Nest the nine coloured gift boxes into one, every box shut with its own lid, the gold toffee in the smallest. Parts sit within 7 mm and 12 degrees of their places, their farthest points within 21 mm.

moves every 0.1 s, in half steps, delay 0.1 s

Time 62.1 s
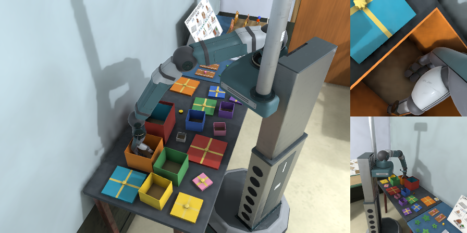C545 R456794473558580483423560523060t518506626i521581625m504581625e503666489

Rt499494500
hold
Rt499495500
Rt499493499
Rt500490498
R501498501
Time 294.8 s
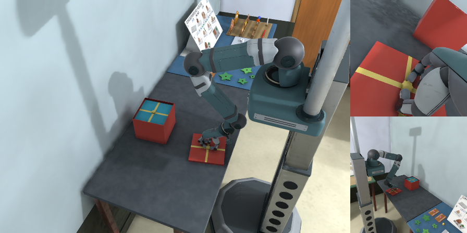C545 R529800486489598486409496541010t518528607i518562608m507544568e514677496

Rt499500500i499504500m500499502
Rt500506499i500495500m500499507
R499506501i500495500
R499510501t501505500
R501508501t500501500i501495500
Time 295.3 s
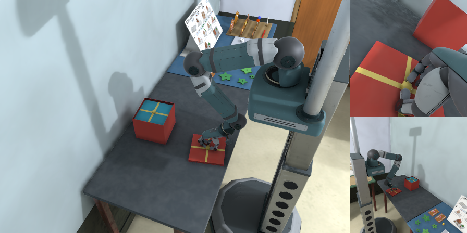C545 R529800487489598486409496541008t517530606i518561608m507543574e514677496

Rt500500499i500498499
Rt500501499i501496498m500500497
R500502500t500503498
Rt500504498i501496498m500500497
Rt500504499m500500497
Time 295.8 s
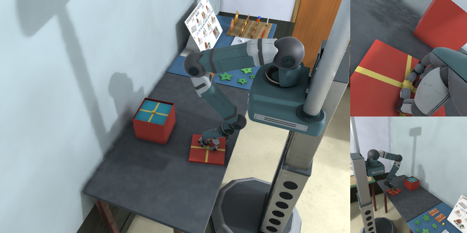C545 R529801487489598486409496541006t518530606i518560608m507543572e514678496

Rt500503499i501495498m500500497
Rm500500497
R500498500m500500497
R499486501
R493468504m500500497
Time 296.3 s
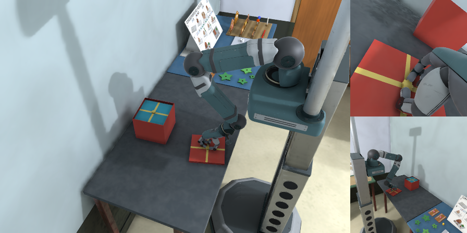C545 R529800487489598486409496541006t518531607i519561608m507543568e514677496

R483444511500502500500
R468428518500504500500m500500497
R454418526500506500500
R443412533500508500500
R439410534500508500500m500501499
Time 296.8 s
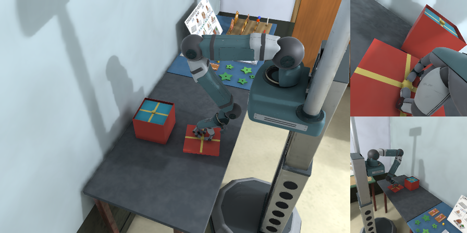C545 R521783491489598486410496544006t518531607i519561608m507543564e512660499

R438410535500506500500
R438412535500506500500
R435416538500506500500
R424436545500506500500
R413458550500508500500
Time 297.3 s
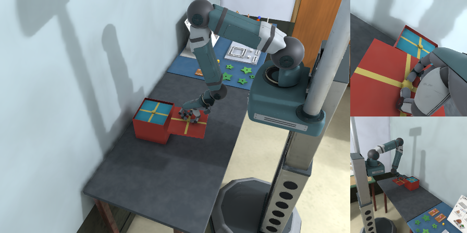C545 R504761501488598487413496549006t518531607i519561608m507544563e518627502

R404480555499506501500
R400492556500506500500
R400498559500506500500
R401498558501506501500
R410504553
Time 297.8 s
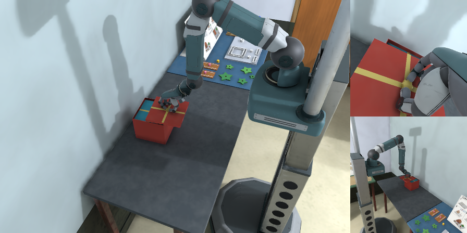C545 R478757515487598487416496554006t518531607i519561608m507544563e522619505

R423508546501504501500
R445514534
R464518522
R483514511
R496506504
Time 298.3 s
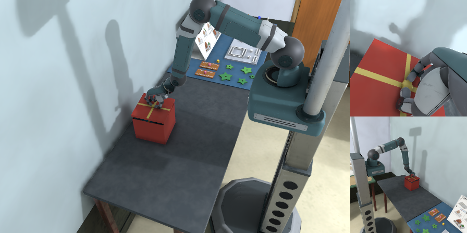C545 R462760524486598487417496556006t518531607i519561608m507544563e520626508

hold
hold
hold
hold
R504506502499504501500
R507510502497506503500
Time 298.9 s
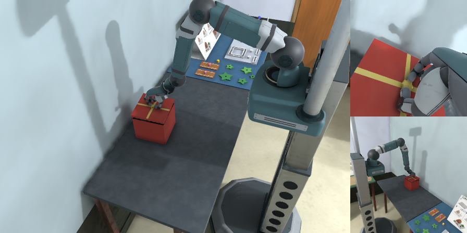C545 R462761524486598487417495556006t518531607i519561608m507544563e520627508

R507512502
R501510501
R496510498
R492508497
R494508497
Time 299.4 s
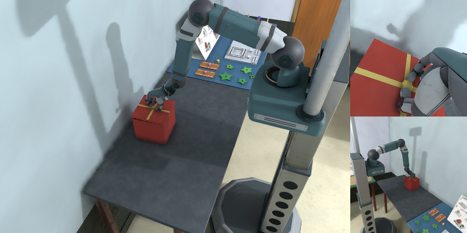C545 R463764524485598486419495558006t518531607i519561608m507544563e519629508

R499508499499500499500
R500516500497500497500
R501522501497500494500
R503516503
hold
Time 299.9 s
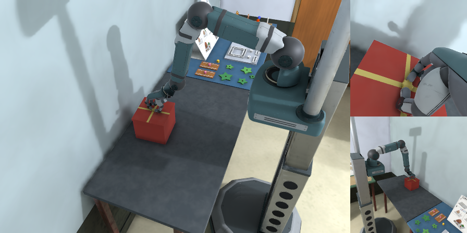C545 R462767524487598485419498558006t518531606i519561608m507544563e518633509

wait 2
R500502500t500501499i500497499
R500498500t501500500i500499500
R500490500t500498500i500502500
R501484499t500495500i500504500
R500486500i500504500
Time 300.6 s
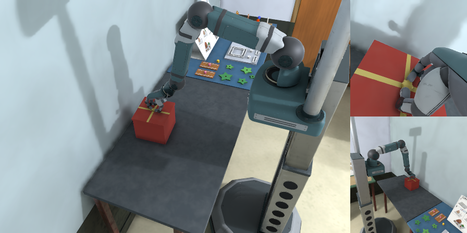C545 R462767524488598485419499558007t518531607i518562608m507544563e519632509

Ri500504500m500500501
Rt499500500i499502500m500499505
Rm500500506
R501498499t499495500i499506500m500500506
R503486500t498487505i498517507m500500506
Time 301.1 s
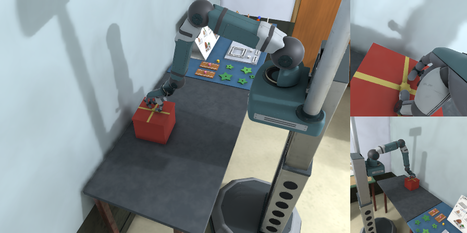C545 R462765524487598485419499558013t517527606i518566608m507544567e519630508

R504472499t499482513i498525517m500500505
R511456498501498499500t498476517i498523516
R523444493506494497500t500482513
R545442484509488495500t501488506i500505502
R566448475512482495500t499496501
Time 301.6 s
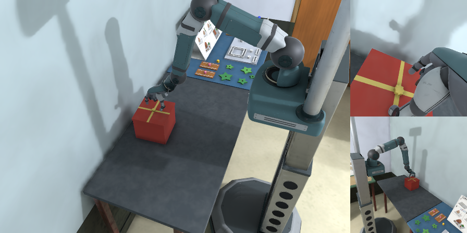C545 R465757523488598486418498557053t516502623i515595625m507544574e522622507

R576452471514480495500t499499500
R578454472514480495500
R569458475513482494500
R559466479510484493500
R545476484509488495500
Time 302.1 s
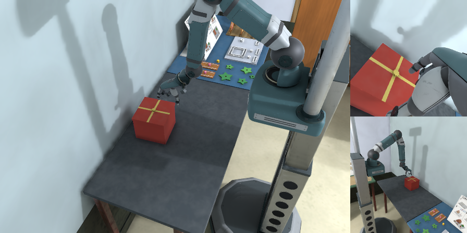C545 R484744517494600497409496542057t515498625i515596626m507544574e531606504

R530484489504492496500
R516490494
hold
R500500500500500500500
hold
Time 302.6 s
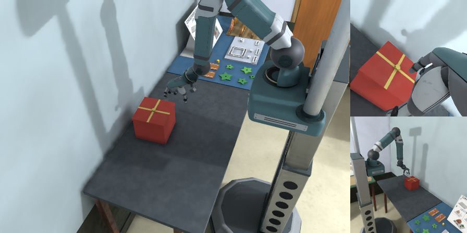C545 R491740515497600501407497536057t515498624i515596626m507544574e534601502

hold
hold
hold
hold
hold
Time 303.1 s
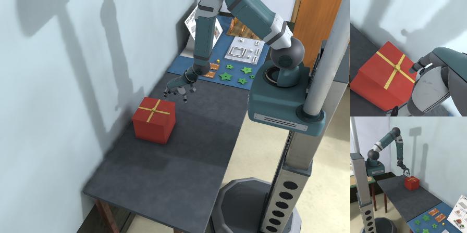C545 R491740515497600501407496536057t515498624i515596626m507544574e534601502

hold
hold
hold
hold
hold
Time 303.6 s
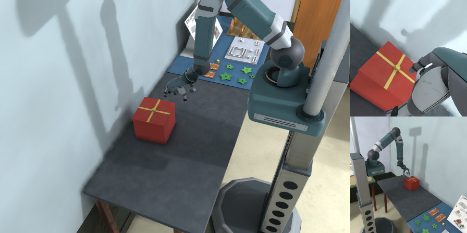C545 R491740515497600501407496536057t515498624i515596626m507544574e534601502

done
